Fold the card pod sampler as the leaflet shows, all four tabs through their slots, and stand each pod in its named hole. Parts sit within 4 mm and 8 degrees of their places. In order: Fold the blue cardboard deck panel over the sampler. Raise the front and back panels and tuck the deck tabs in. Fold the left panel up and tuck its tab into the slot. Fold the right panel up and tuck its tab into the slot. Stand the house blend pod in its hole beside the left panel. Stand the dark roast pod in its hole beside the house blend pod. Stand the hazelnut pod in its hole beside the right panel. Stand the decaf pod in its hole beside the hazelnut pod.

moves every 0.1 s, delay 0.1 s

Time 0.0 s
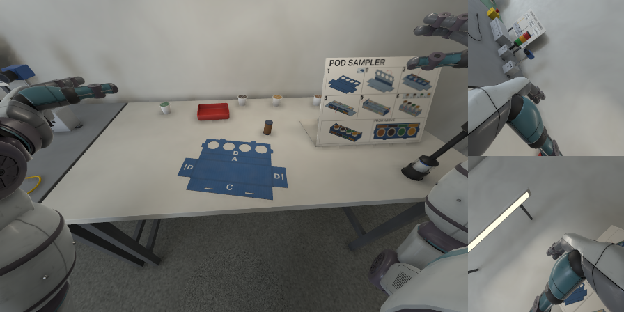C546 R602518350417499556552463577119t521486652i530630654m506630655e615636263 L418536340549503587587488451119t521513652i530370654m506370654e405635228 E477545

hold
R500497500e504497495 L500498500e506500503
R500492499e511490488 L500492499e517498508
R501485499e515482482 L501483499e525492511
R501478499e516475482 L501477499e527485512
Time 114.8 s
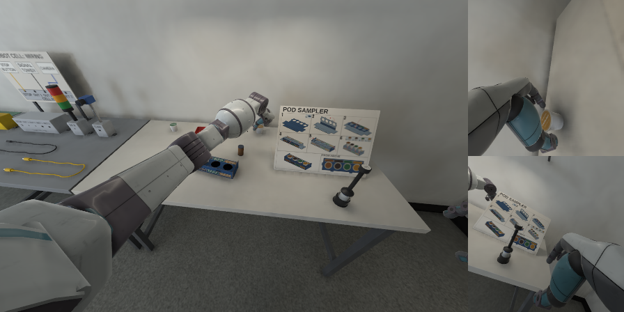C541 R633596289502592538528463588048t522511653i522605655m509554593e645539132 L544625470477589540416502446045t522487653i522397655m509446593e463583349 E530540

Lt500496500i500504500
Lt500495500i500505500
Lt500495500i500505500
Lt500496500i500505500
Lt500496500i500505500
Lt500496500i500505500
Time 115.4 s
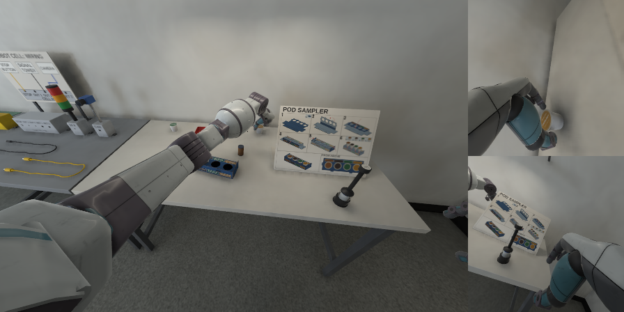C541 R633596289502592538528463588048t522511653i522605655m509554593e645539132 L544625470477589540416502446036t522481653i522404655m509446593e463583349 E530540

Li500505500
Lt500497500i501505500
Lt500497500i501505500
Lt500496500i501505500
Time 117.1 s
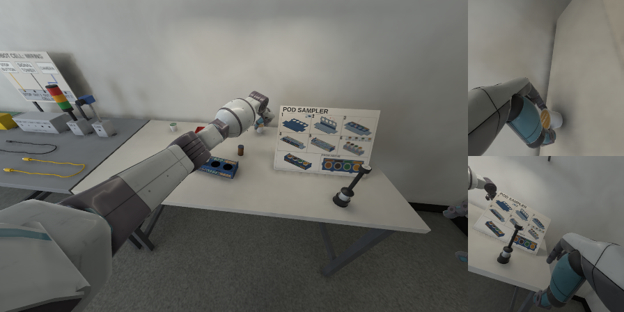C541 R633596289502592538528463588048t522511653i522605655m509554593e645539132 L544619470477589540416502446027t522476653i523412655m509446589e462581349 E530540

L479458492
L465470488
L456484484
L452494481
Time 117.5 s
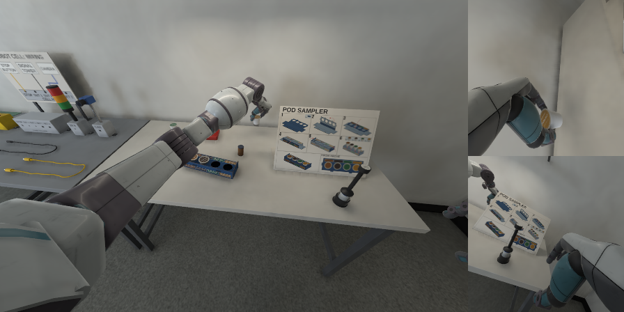C541 R633596289501592539528463588048t522511653i522605655m509554593e645539132 L531606466477589540416503446027t521476653i523412655m509446589e446582351 E530540

L452499478499499500500
L456500472
L461501466e446510487
L467501460e448508486
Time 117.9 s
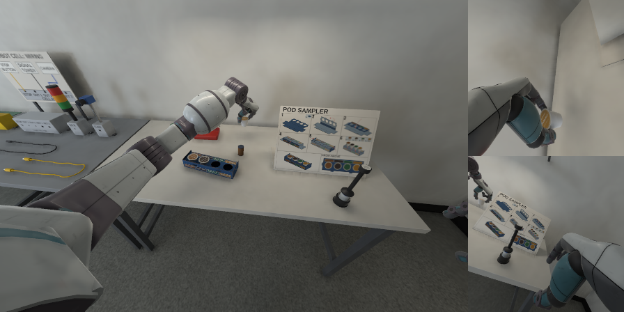C541 R633596289501592539528463588048t522511653i522605655m509554593e645539132 L513605454477589540416503446027t521476653i523412655m509446589e423587346 E530540

L473501456e453507484
L480501452e459506484
L486500450
L489502448498500500500
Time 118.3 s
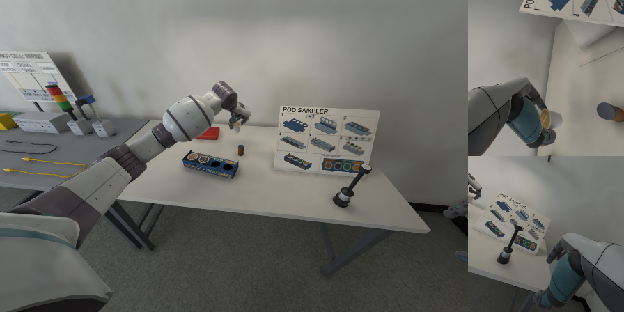C541 R633596289501592539528463588048t522511653i522605655m509554593e645539132 L504605437477588541416503446027t521476653i523412655m509446589e408589341 E530540

L491501448
L490501448
L490500448
L491501448
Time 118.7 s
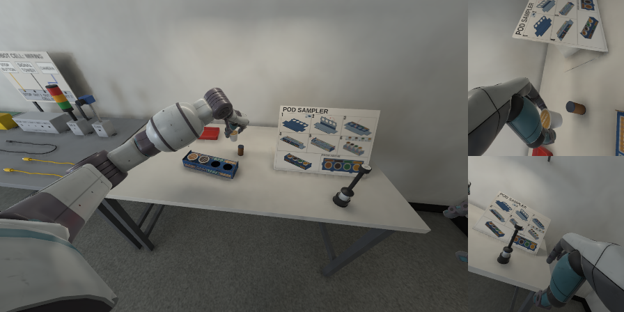C541 R633596289501592539528463588048t522511653i522605655m509554593e645539132 L500605412477589540416503446027t521476653i523412655m509446589e391591332 E530540

L491501448e474494487
L491501449
L490502449
L491510452
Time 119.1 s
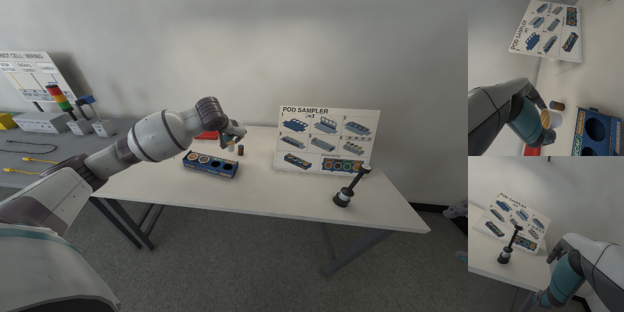C541 R633596289501592539528463588048t522511653i522605655m509554593e645539132 L496605391477589540416503446027t521476653i523412655m509446589e380588326 E530540

L493521460
L495522474
L498512488
hold
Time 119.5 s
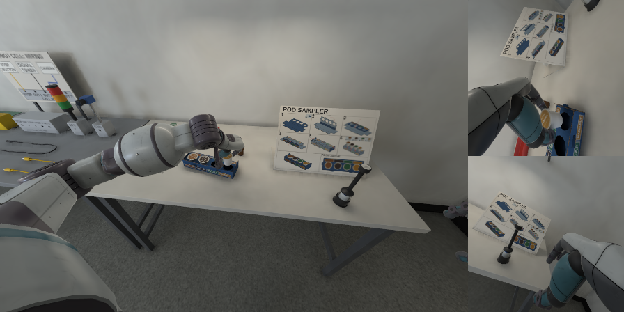C541 R633596289502592539528463588048t522511653i522605655m509554593e645539132 L494612379477589540416503446027t521476653i523412655m509446589e375589322 E530540

hold
hold
L502505499498500503500
L503510498496500506500
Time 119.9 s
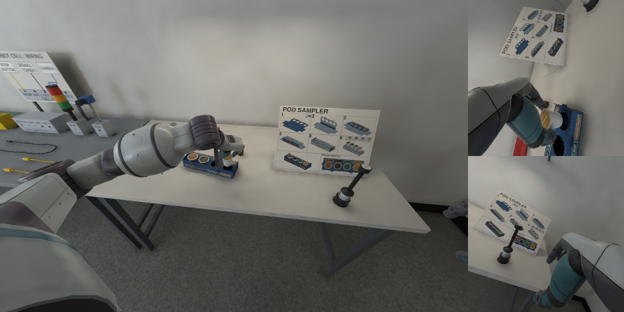C541 R633596289502592538528463588048t522511653i522605655m509554593e645539132 L494613379476589538416501446027t521476653i523412655m509446589e376589322 E530540

L503513499497500505500
L501513500
L500515500
L500514500
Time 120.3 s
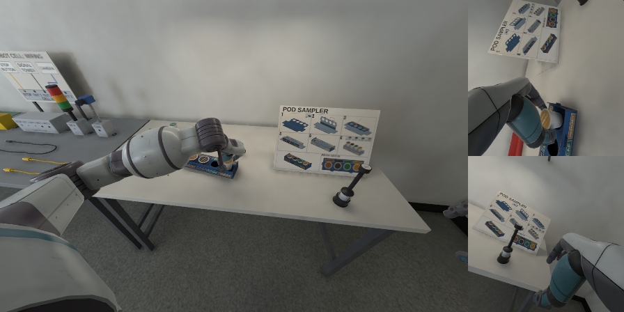C541 R633596289502592538528463588048t522511653i522605655m509554593e645539132 L494619378472589536416495446027t521476653i523412655m509446589e378592323 E530540

L500513500
L500510500
L500506500
hold
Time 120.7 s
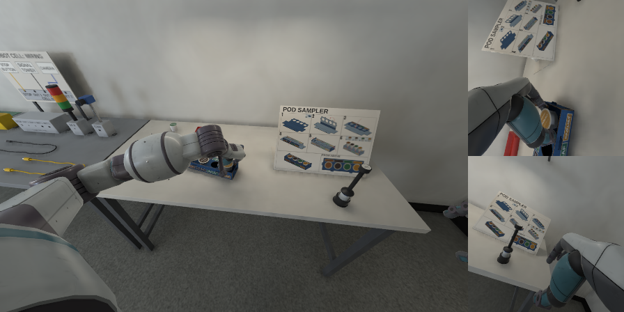C541 R633596289502592538528463588048t522511653i522605655m509554593e645539132 L494623378472589536416496446027t521476653i522412655m509446589e378593321 E530540

L501501500t500499500i500501500
L502501501t500501500i500499500
L502501502t500502500
L502500502t500502500i500497500
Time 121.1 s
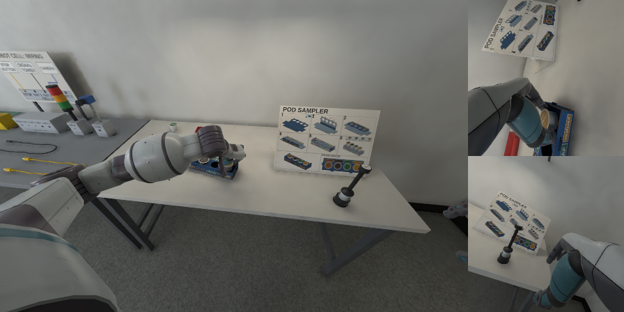C541 R633596289502592538528463588048t522511653i522605655m509554593e645539132 L495623379472589536416496445027t521477653i522413655m509446589e378594322 E530540

L502495501t500502500i500496500
L501487500
L499470501500501500500t500504500i499496500
L495457505500502500500t500507500i499492500m500500502e497479510
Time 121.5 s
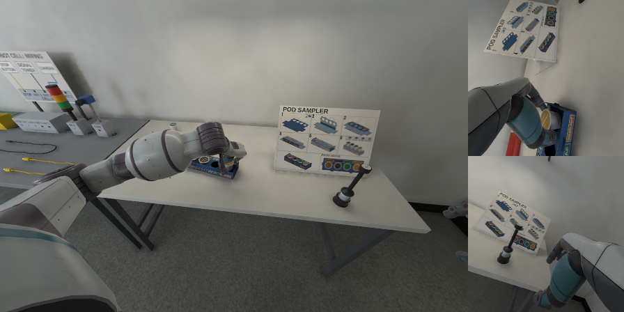C541 R633596289502592538528463588048t522511653i522605655m509554593e645539132 L495617379472589536416496446031t521479653i522408655m509446589e379592323 E530540

L484461516500502499500t500509500i499489500
L472475528500502499500t500511500i500488500m500500503
L464489536499502499500t500507500
L461496539500502499500t500503500
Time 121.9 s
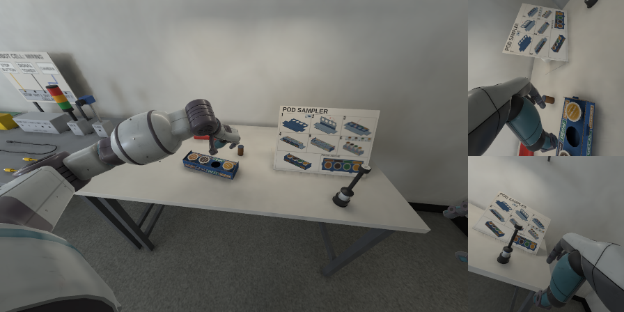C541 R633596289501592539528463588048t522511653i522605655m509554593e645539132 L485605389474589537414496449049t521490653i522395655m509446592e371581323 E530540

L461500539500503499500i500499500
L462499538500503499500t500499500
L463500538500502499500
L462500538501502499500
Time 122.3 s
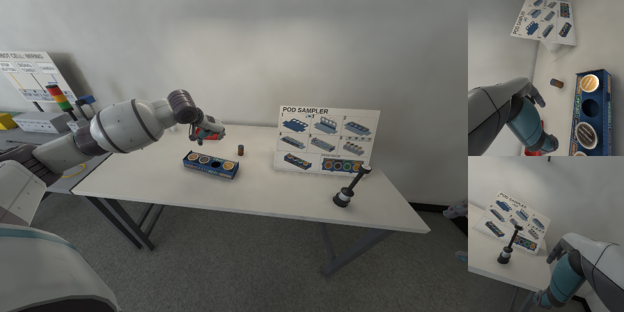C541 R633596289501592539528463588048t522511653i522605655m509554593e645539132 L469605406477590538412497452049t521490653i522394655m509446593e362572318 E530540

L462501538501502499500
L462499538501502499500
L462500538500502499500
L462500538500503499500
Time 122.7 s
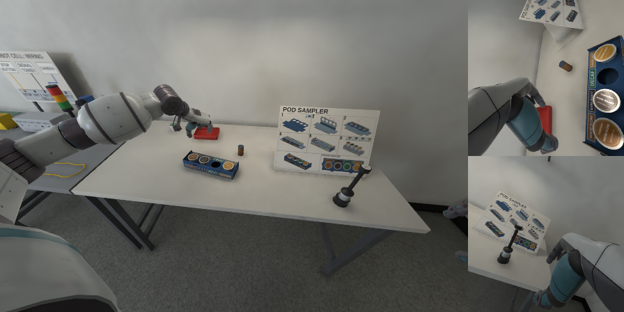C541 R633596289502592539528463588048t522511653i522605655m509554593e645539132 L453605422479590539411499455049t521490653i522394655m509446593e358566315 E530540

L462500538
L462500538501502500500
L463500538501502500500
L463500538501502499500e508506507
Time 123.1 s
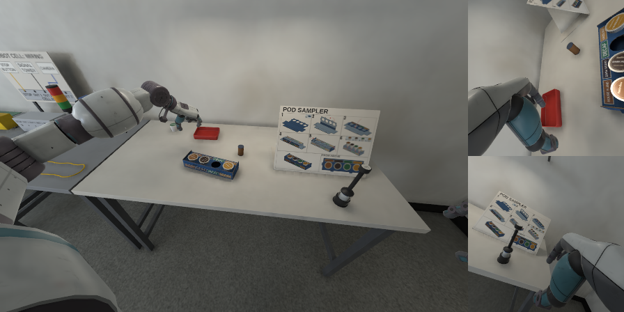C541 R633596289502592539528463588048t522511653i522605655m509554593e645539132 L438605438482590540409500458049t521490653i522394655m509446593e359567317 E530540

L462501538501502499500e511506510
L462503538501502500500e515509513
L463505538500502500500e520511516
L464507537500502500500
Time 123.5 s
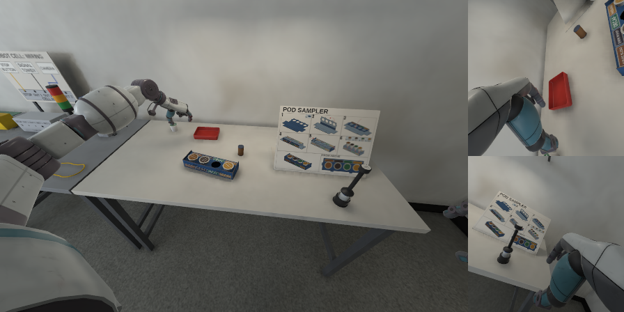C541 R633596289502592538528463588048t522511653i522605655m509554593e645539132 L424605452484590541408501461049t521490653i522394655m509446593e363569320 E530540

L463508538501502500500
L463509537501502500500
L464509536
L467509534501501501500
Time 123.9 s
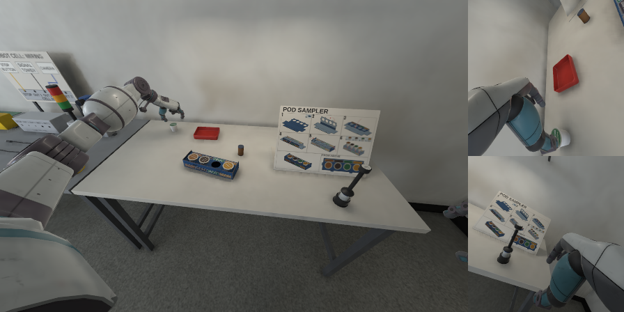C541 R633596289502592538528463588048t522511653i522605655m509554593e645539132 L406609470488590541406503465049t521490653i522394655m509446593e379573332 E530540

L479506523501501501500
L492502509
hold
hold
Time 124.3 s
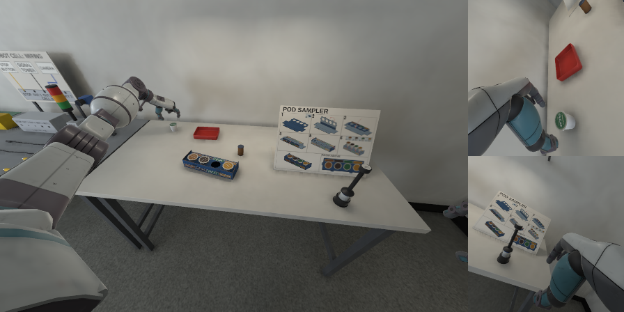C541 R633596289502592538528463588048t522511653i522605655m509554593e645539132 L401611476488590542406503466049t521490653i522394655m509446593e386571337 E530540

L503511501500500501500
L506524502
L506530502t500499500i500501500m500500499
L501527501m500500501
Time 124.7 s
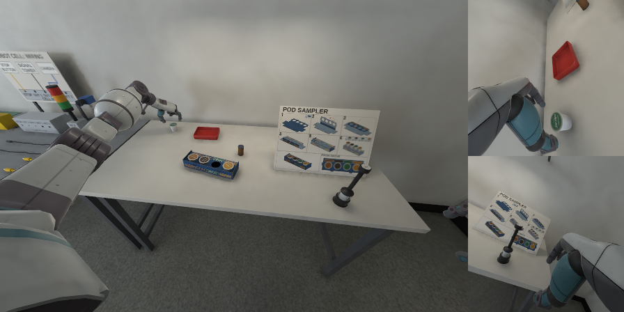C541 R633596289502592538528463588048t522511653i522605655m509554593e645539132 L402619476487590542406502466049t521490653i522394655m509446592e388574337 E530540

L499519500
L500512499t500499500i500501500m500500499
L501505500m500499500
Lt500499500i500501500m500500499
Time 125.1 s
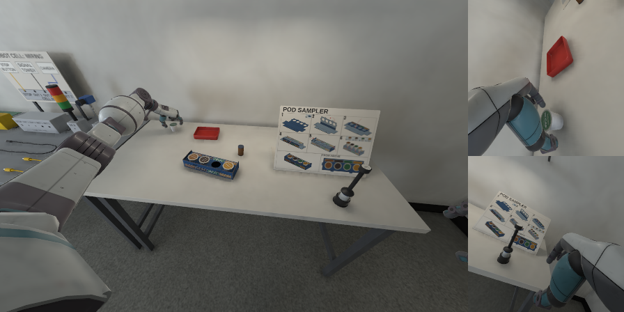C541 R633596289502592538528463588048t522511653i522605655m509554593e645539132 L402625476487590542406503466048t521489653i522395655m509446592e389576338 E530540

Lt500499500i500501500m500500499
L499500500m500500501
Lt500499500i500501500m500500501
L500500500
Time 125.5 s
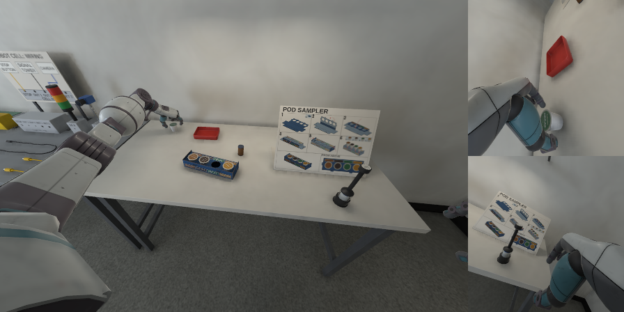C541 R633596289502592538528463588048t522511653i522605655m509554593e645539132 L402625477487590542406503466047t521488653i522396655m509446592e390576338 E530540

Lt500496500i500504500
Lt500496500i500505500
Lt500496500
Lt500496500i500505500
Lt500496500i500505500
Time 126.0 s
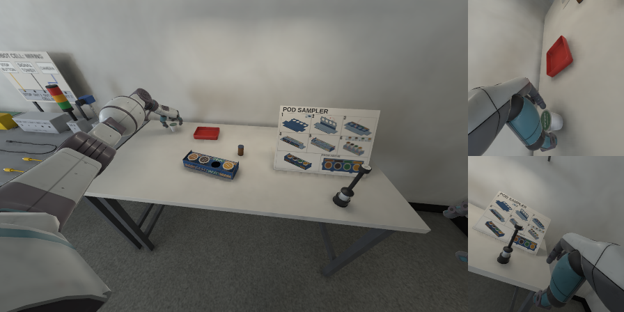C541 R633596289502592538528463588048t522511653i522605655m509554593e645539132 L402625477487590542406503466040t521484653i522401655m509446593e389576338 E530540

Lt500496500i500505500
Lt500496500i500505500
Lt500496500i500505500
Lt500496500i500506500
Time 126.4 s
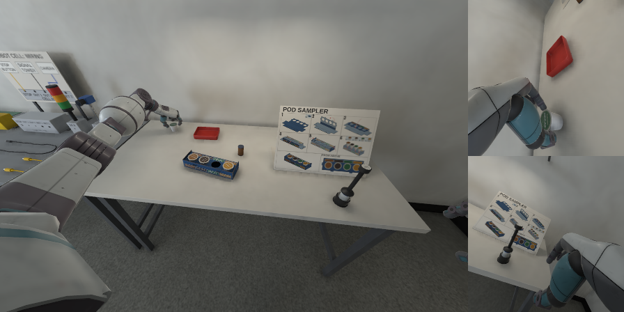C541 R633596289502592538528463588048t522511653i522605655m509554593e645539132 L402625477487590542406503466032t521479653i522407655m509446593e390576338 E530540

Lt500496500i500506500
Lt500500499i500502500
Lt500499499i500502499m500500499
Lm500500498
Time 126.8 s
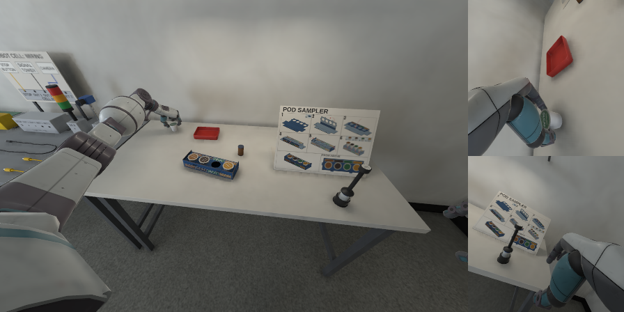C541 R633596289502592538528463588048t522511653i522605655m509554593e645539132 L402625477487590542406503466028t521477653i522411655m509446593e390576338 E530540

Lt500497500i500503500m500500497
L500501500
Lm500500498
Lt500498500
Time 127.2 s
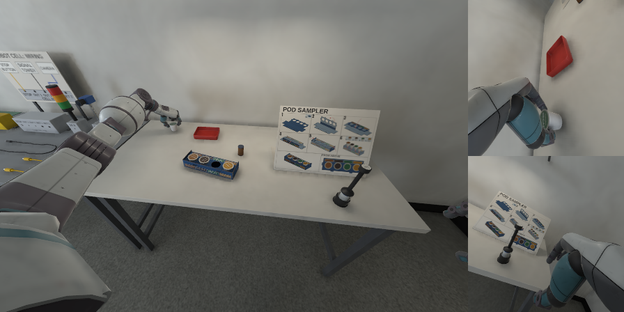C541 R633596289502592538528463588048t522511653i522605655m509554593e645539132 L402625477487590542406503466026t521476653i522413655m509446590e390577338 E530540

Li500503499
hold
Lt500498500
L500496500
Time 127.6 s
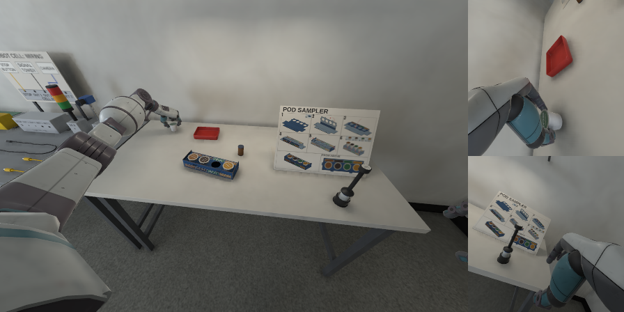C541 R633596289502592538528463588048t522511653i522605655m509554593e645539132 L402625477487590542406503466026t521476653i522414654m509446589e390577338 E530540

L500477500i500501500
L502457498e488484499
L510453488
L520463476
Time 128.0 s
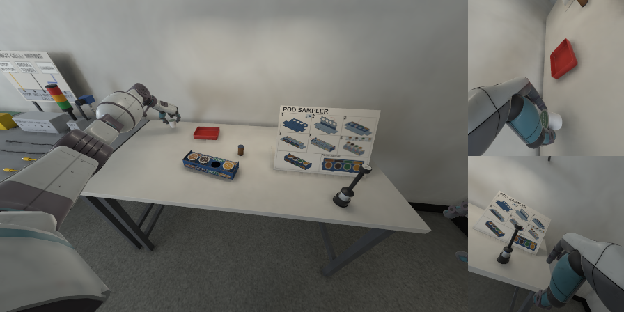C541 R633596289502592538528463588048t522511653i522605655m509554593e645539132 L403613476487590542406502466026t521476653i522413655m509446589e384572336 E530540

L528480466
L533493460
L536501457
L537501456e467491473
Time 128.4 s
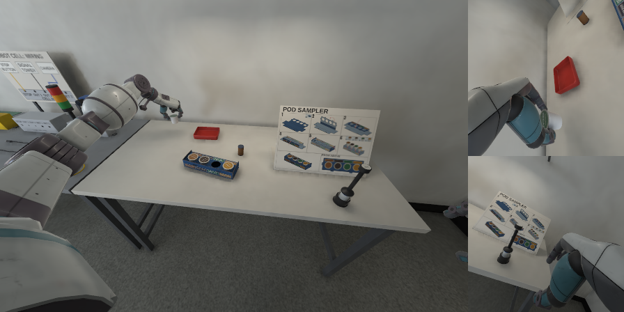C541 R633596289501592539528463588048t522511653i522605655m509554593e645539132 L415606461486589542406502466026t521476653i522413655m509445589e369572324 E530540

L537501456e470484476
L537501456
L536501456
L536501456
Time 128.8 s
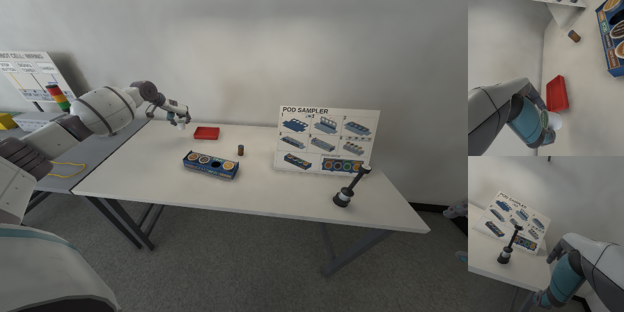C541 R633596289501592539528463588048t522511653i522605655m509554593e645539132 L431606443486589542406502466026t521476653i522413655m509445589e357565315 E530540

L537500457
L537500457
L536500457
L536501456
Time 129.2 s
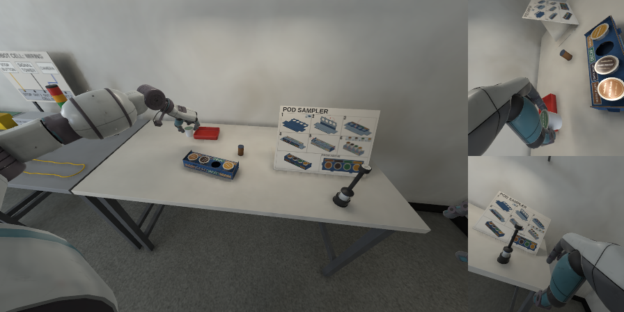C541 R633596289502592538528463588048t522511653i522605655m509554593e645539132 L446606424486590542406502466026t521476653i522413655m509445589e352558311 E530540

L536501456
L536500457
L536500457
L537500457
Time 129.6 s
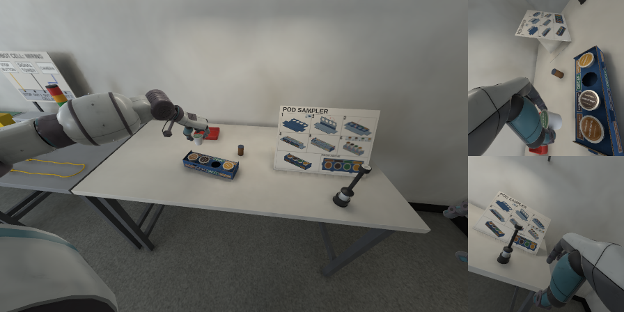C541 R633596289502592538528463588048t522511653i522605655m509554593e645539132 L461606406487590542406502466026t521476653i522413655m509445589e351558310 E530540

L537500457
L535502458
L530513464e509520505
L523522472
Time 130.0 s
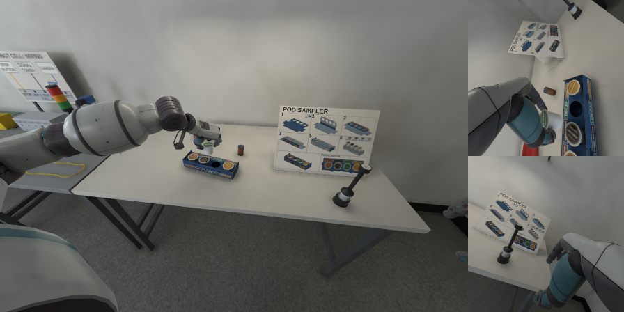C541 R633596289502592538528463588048t522511653i522605655m509554593e645539132 L474606390487590542406502466026t521476653i522413655m509445589e354563311 E530540

L513518484
L505508494
hold
hold
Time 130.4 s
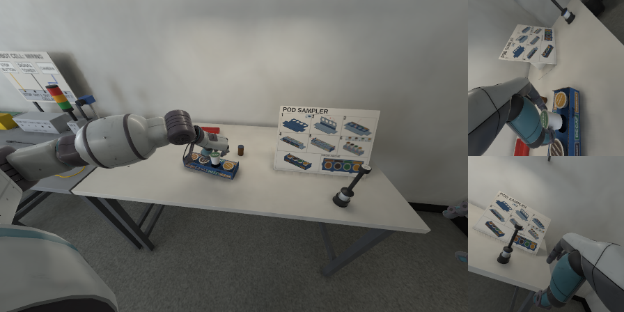C541 R633596289502592538528463588048t522511653i522605655m509554593e645539132 L481613382487590542406502466026t521476653i522413655m509445589e356570312 E530540

L499505499504500500500
L499511498507500501500
L499514498506500501500
L500514499
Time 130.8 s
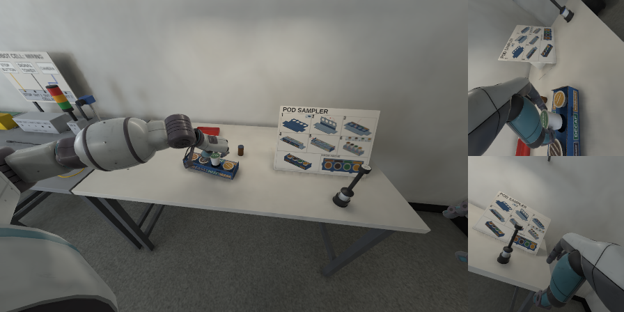C541 R633596289502592538528463588048t522511653i522605655m509554593e645539132 L480616382486587547406503466026t521476653i522413655m509445589e355570311 E530540

L500513500
L500512501
L500511500t500498500i500502500
L500510500
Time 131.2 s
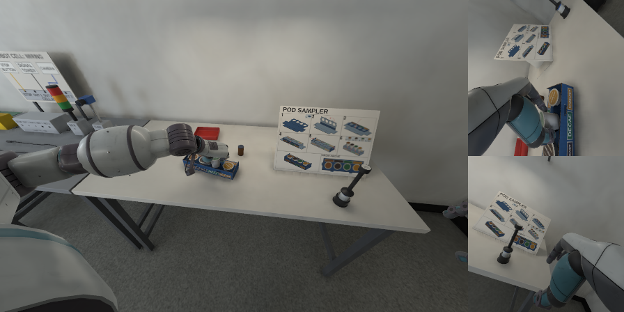C541 R633596289502592538528463588048t522511653i522605655m509554593e645539132 L480621382486587548406504466024t521474653i522414655m509446589e355572310 E530540

L500506500
Lt500499500i500502500
hold
Lt500498500
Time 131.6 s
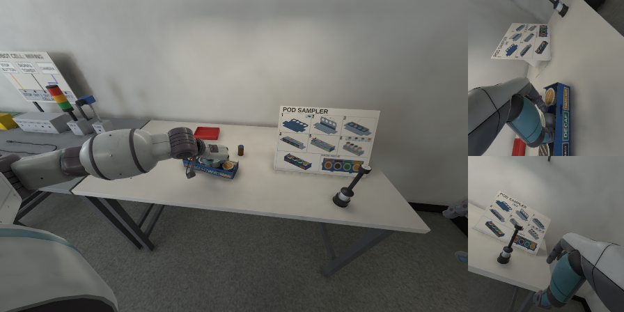C541 R633596289502592538528463588048t522511653i522605655m509554593e645539132 L480623382486586548406504466022t521473653i523416655m509446589e356573310 E530540

Li500502500
Lt501498500
hold
Lt500499500i500501500
L502500501t500501500i500499500
hold
